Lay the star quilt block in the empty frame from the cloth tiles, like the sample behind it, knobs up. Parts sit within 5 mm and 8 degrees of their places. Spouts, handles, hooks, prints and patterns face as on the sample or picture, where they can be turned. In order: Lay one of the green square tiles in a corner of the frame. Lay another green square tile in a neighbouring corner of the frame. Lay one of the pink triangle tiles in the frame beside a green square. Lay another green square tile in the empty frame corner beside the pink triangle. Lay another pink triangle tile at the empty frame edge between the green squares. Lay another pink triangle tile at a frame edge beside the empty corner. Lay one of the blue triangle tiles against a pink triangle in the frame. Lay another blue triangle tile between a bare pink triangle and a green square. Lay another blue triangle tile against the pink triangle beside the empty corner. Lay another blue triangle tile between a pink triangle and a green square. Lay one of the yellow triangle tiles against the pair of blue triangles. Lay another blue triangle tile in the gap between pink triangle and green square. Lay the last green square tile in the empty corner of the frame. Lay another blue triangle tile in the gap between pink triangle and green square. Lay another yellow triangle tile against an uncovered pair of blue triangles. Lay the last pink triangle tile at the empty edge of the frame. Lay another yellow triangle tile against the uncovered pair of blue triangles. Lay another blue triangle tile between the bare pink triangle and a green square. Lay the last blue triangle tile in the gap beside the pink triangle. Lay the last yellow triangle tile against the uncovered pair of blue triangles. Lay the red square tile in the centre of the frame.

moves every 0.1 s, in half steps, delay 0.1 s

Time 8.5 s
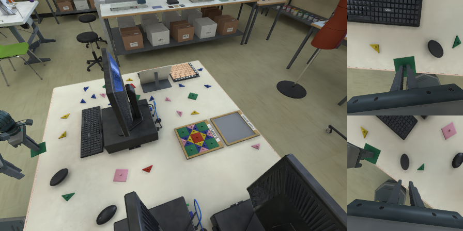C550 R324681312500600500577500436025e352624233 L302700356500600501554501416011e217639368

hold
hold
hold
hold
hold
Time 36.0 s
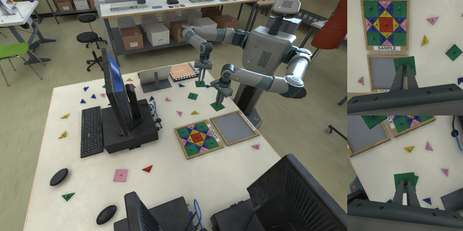C550 R550697500497599487403500522011e525635590 L572697438500600499453501588011e654637417

B530532477
B527529480
B524526482
B520522485
B516518487
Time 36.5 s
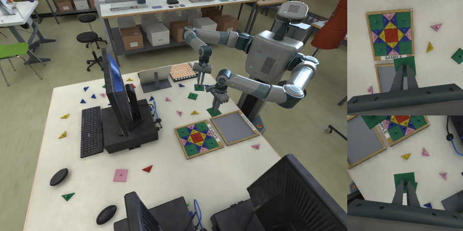C550 R547697490496599487404500529011e529635581 L565697426500600499460501591011e645637399

B512514490
B509510493
B506506496
hold
hold
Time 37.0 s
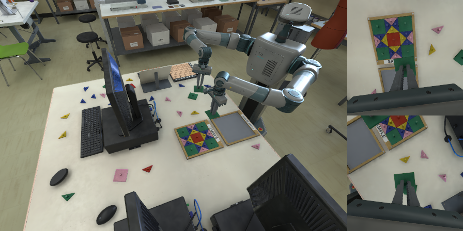C550 R545697487496599487405500532011e530635578 L562697423500600499462501592011e642637394

hold
hold
hold
L533500480
L564502462500502500500
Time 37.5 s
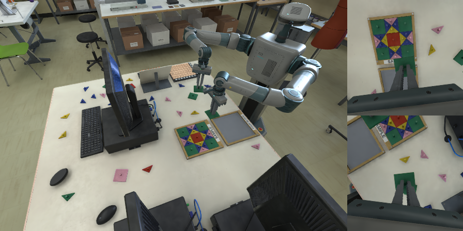C550 R545697487496599487405500532011e530635578 L563697423500600499462501592011e642637393

L594508444
L608516434
L613532433501502498500e602520434
L608548434501502498500
L598570443
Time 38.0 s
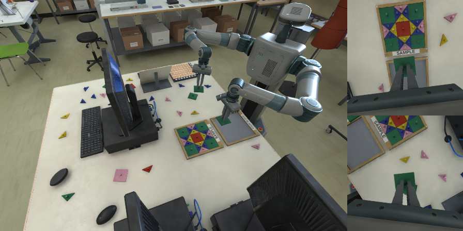C550 R546697487496599487405500532011e530635578 L584702410500600499463501593011e663641379

L586586449500502500500
L565602463
L547606473500504500500
L527598485
L515584493
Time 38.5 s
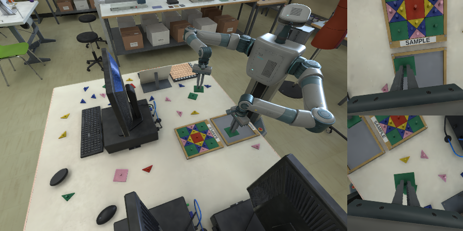C550 R546696487496599487405500532011e530635578 L597722402500600499465501594011e677653373

L507562498
L504544500
L502524501e497508503
hold
hold
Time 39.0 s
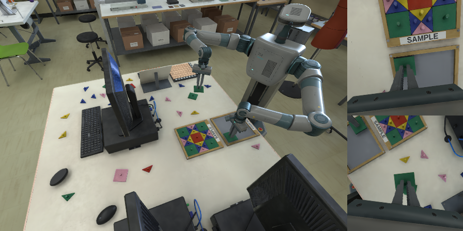C550 R546696487496599487405500532011e530635578 L598731401500600499465501594011e677657373

hold
hold
hold
L500506500
L500514500500502500500
L499518497
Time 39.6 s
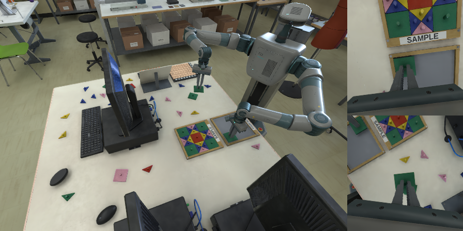C550 R546696487496599487405500532011e530635578 L597733401500600499465501594011e677658373

L498512495
hold
hold
hold
L503498499500500500510
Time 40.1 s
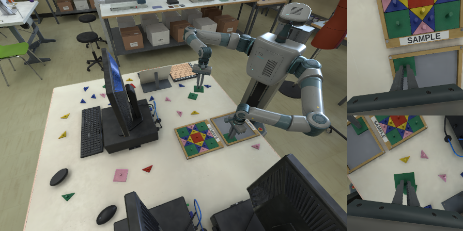C550 R546696487496599487405500532011e530635578 L597734401500600499466501594011e677659373

L503500499500500500506
R506498496 L503496499
R523498472500494500500 L502474501500502500500
R544498446500488500500 L507450498500506500500
R565502420500484500500 L522432491499520502500
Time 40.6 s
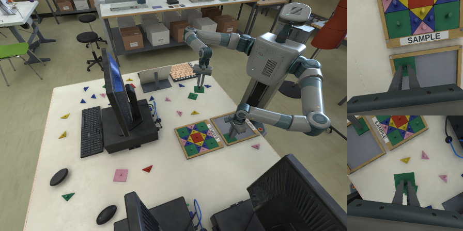C550 R548696483496599487404500529011e529635574 L597731400501600499467501594017e677657373

R576504405500484500500e498498382 L545430483500532500509
R581508398500484500500e504498371 L569444475500542500500
R584512397497482501500e509500373 L582458469500546500500
R581520398497482501500e515508375 L591476468500548500500
R580526400498482499500e521514377 L594486465500546500500
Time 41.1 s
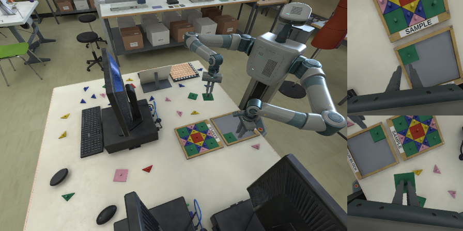C550 R564699462498599487401500517011e530634548 L610721395500600499495501600026e691651368

R578536401498484499500e527520378 L594498465501546498500
R575544404498482499500 L594508465501546498500
R572560412498482499500 L591522468501546498500
R565574420498482499500 L589534469500546500500
R553588434498484499500 L582544471500546500500
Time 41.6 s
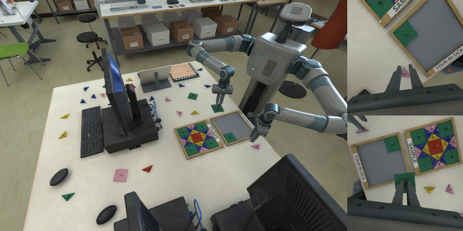C550 R580710442500599487400501504011e536640524 L630723388499600499528501596026e712651366

R539596453497484501500 L574546474501544498500
R526592471497484501500 L549532484501532498500
R514580486497484501500
R506562496498486499500
R502544501 L501498503
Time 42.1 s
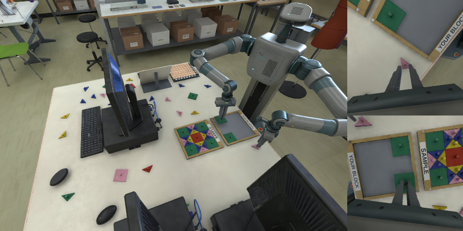C550 R585728435501599486400500493011e540652516 L639730384500600500548500588026e722654367

R501524503
L502498501
hold
hold
hold
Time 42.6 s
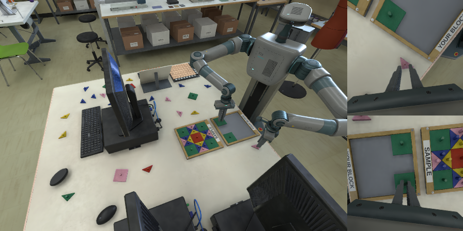C550 R586731435502599486400501491011e540654516 L639730384500600500548500588026e722654367

hold
hold
R499498504 L499498504
R498500506 L498498506
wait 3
R499506504 L501512503
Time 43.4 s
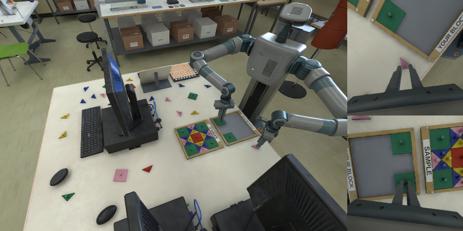C550 R585731435502599486400501491011e540654517 L639730384500600500547500588026e722654367

R497514503502500501500 L502528501
R494516504 L502534501500502500500
R494510504 L501530503
R496504505 L501518503
hold
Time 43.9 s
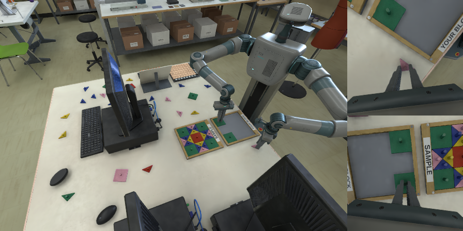C550 R584734436502599487400500491011e540655517 L639735384500600500548500588026e722656367

hold
hold
L499498502500500500480
hold
hold
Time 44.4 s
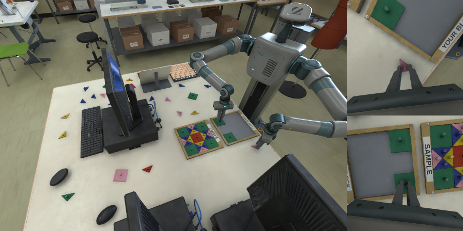C550 R584734436502599487400500491011e540656517 L639736384500600500548500588011e722657367

hold
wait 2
R499498502500500500510
R499498502500500500506
hold
hold
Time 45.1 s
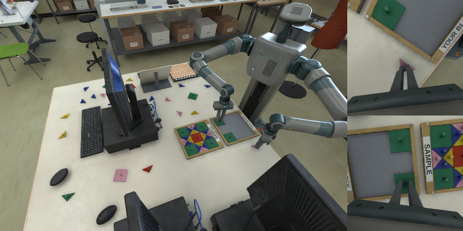C550 R584734436502599487400500491017e540655517 L639736384500600500548500588011e722657367

R500486504 L500484504e496490499
R500462504500502500500 L500460506e499480497
R490438522500508500500 L490438520500498500500e489470496
R471426549502516501500 L475424544
R451434580504524501509 L459428570500498500500
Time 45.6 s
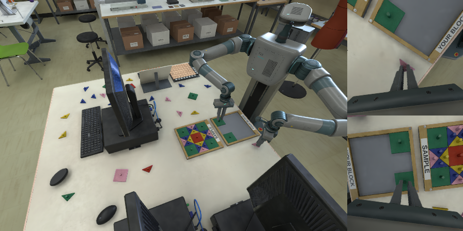C550 R582726439501599487400500495017e538650520 L638728387500600500548500588011e720652366

R438452601506528500500 L444442592
R432472613506530500500 L438462603500498500500
R430488617507530498500e466484613 L436478608
R430494619507528498500 L434488608500496500500e382496513
R430498619507528498500 L433492609e377500520
